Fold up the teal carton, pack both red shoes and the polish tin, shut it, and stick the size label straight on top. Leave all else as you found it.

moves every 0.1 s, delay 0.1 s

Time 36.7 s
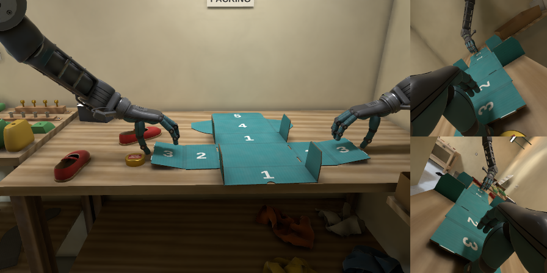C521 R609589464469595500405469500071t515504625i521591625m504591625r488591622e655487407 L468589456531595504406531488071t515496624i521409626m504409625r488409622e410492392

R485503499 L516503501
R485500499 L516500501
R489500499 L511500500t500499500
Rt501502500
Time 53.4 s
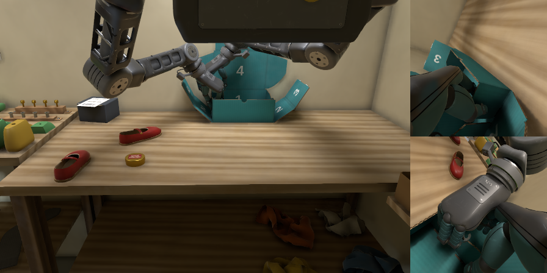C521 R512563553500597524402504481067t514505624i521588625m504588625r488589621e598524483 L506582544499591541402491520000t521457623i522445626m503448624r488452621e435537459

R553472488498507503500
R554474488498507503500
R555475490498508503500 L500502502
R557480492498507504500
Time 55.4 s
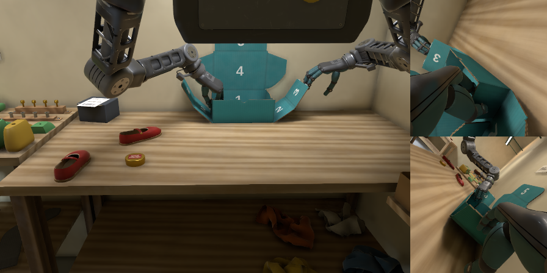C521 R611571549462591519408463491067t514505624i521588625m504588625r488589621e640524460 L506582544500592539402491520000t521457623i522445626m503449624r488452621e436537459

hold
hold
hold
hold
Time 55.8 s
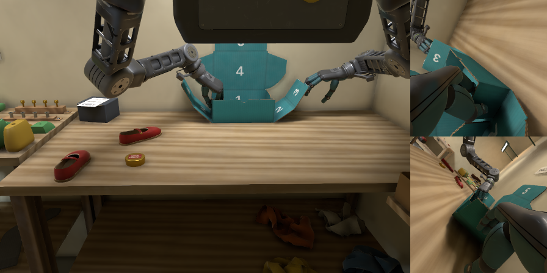C521 R610574549459589518409460491067t514505624i521588625m504588625r488589621e639524461 L507582544500592539402491520000t521457623i522445626m503449624r488452621e436537459

hold
hold
R501499502
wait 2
Lt497469483
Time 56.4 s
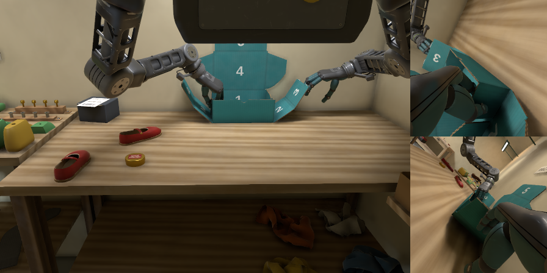C521 R611574549459590518409460491067t514505624i521588625m504588625r488589621e639524461 L507582544500592539402491520000t521457623i522445626m503449624r488452621e436537459

hold
R498503501500499505500
R494508502500497512500
R490511503500496517500
R484509502499496518500
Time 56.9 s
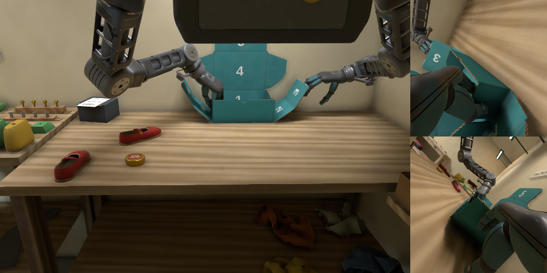C521 R608577550446582517416447488067t514505624i521588625m504588625r488589621e633524467 L507582544500592539402491520000t521457623i522445626m503449624r488452621e436537459

R476503501499497515500
R470497500500498511500
R468494500500498507500
R468492500500499505500
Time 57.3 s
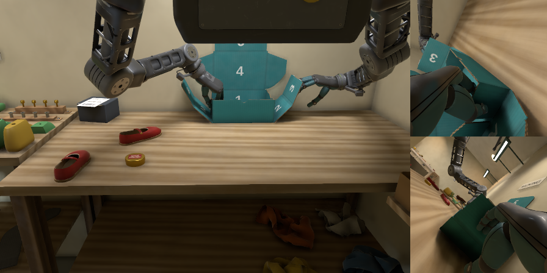C521 R596576550432572514427433485067t514505624i521588625m504588625r488589621e625525472 L507582544500592539402491520000t521457623i522445626m503449624r488452621e436537459

R468490501500499505500
R468491499499499505500
R467491500500499504500 L500501501
R468494500e495509492 L500500500
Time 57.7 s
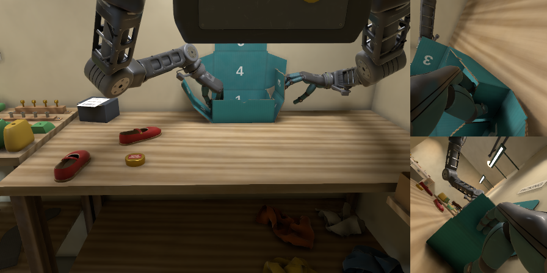C521 R582572550427567513432429484067t514505624i521587625m504588625r488589621e622531468 L507582544500592539402491520000t521457623i522445626m503449624r488452621e436537459

R469498499500500500500 L500500499
R471502499500501497500
R471504499500502493500i500501500
R472505499500502490500
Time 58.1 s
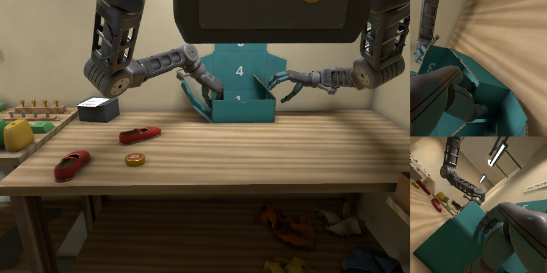C521 R570572550430570514428432485067t514505624i521587625m504588625r488589621e620534465 L507582544500592539402491520000t521457624i522445626m503449624r488452621e435537459

R473507499500503488500i501502500
R478507499501502489500 L501500500
R489504499
R498501500500501498500
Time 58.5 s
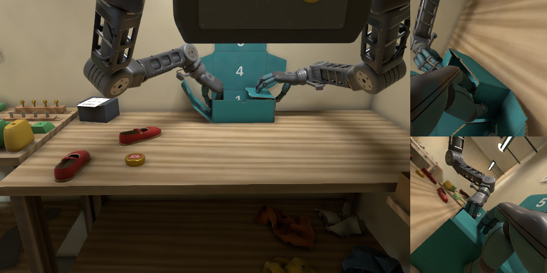C521 R561574550441579516419442486069t514505624i521589625m504588625r488589621e620536462 L507582544500592539402491520000t521457624i522445626m503449624r488452621e435537459

Rt501501500
R500501500
Rm500495500r500495500
R498501499500500499500
R497502499500501496500m500499500r500495500
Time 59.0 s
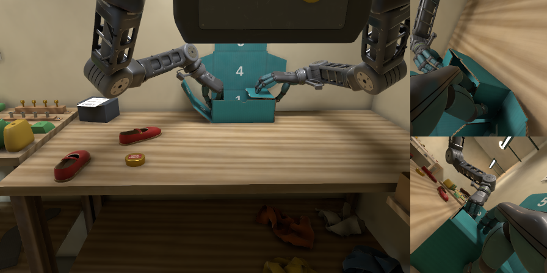C521 R561574550441579516419442487068t515505624i521589625m504587626r488586621e620536462 L507582544500592539402491520000t521457624i522445626m503449624r488452621e435537459

R497503500501502491500t501510500i499495500
R497504500501502488500 Lt496469483
R497504500500502487500i499494500m500498499r499498500
R497504501500502487500i500494500r499498500
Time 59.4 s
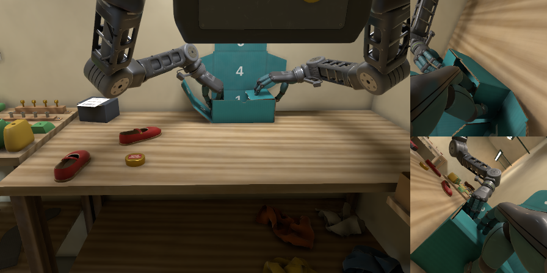C521 R561575550453586518412454489064t514508624i521588625m504586625r488583621e623535461 L507582544500592539402491520000t520457624i522445626m503449624r488452621e435537459

R497504501500503488500t501508500i500494500m500497500r500497500e508494502
R497504501501503489500i500494500m500497500r500497500
R498504501501502489500t501508500
R498504501500502489500t501508500i500495500m500497500r500497500
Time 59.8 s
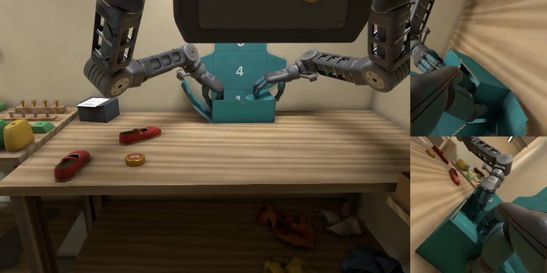C521 R561577550469593520405470493057t514511624i521584625m504583625r487580622e625533462 L507582544500592539402491520000t520457624i522445626m503448624r488452621e435537459

R498504501500502489500
R498504501500502489500
R499504501500503489500
R499504501501503489500t501508499i500496500m500498500r500498500
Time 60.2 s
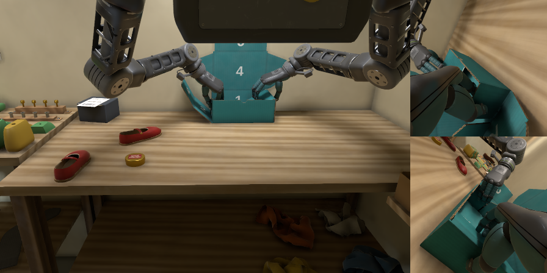C521 R561579551486597520401486496052t515514624i521581625m504580625r487577622e626531463 L507582544500592539402491520000t520457624i522445626m503448624r488452621e435537459

R499504500501502490500t501508499i500495500m500497500
R500504501500501492500t501509499i500494500m500497500r500497500
R501505501t501510499i499494500m500496500r500497500
R501506500500500498500t501511499i499493500r500497500
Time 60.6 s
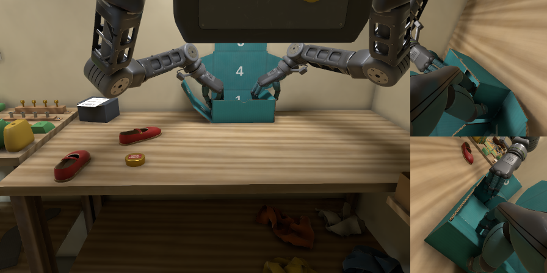C521 R561580551499598521400499498045t515517624i522577625m504577625r487575622e626530465 L507582544500592539402491520000t520457624i522445626m503448624r488452621e435537459

R501506499t501512498i499493499m500496499r500497500
R501505500t501513498i500492499m500496499r500497500
R501505500t502514498i500492499m500496500
R501505500t502515498i500492499m500496500r500498500
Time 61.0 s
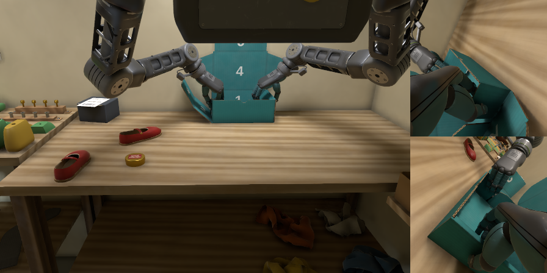C521 R563582551500598521400501499035t515522623i521573625m504572624r488571622e626531465 L507582544500592539402491520000t520457624i522445626m503448624r488452621e435537459

R501505499t502516497i500492498m500497500r500498500
R500505499t501517496i500491498m500496499r500497500
R500504499t502517496i500491498m500496499r500497500
R499504499t502517496i500491498m500496499r500497500
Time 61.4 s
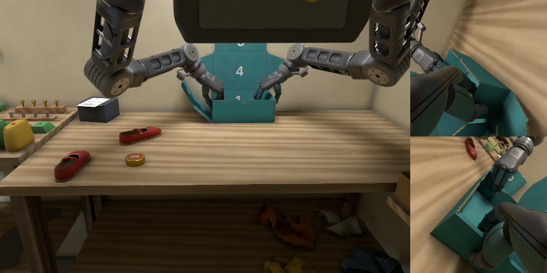C521 R564583551501598521400501499026t514527623i521568624m504568624r488568622e626531464 L507582544500592539402491520000t520458624i522445626m503448624r488452621e435537459

R499504499t502518495i500491498m500497499
R499503499t502518495i499491498m500497500r500498500
R499503499t503518495i499491498m500496500r500498500
R499503499t503519494i499489497r500498500
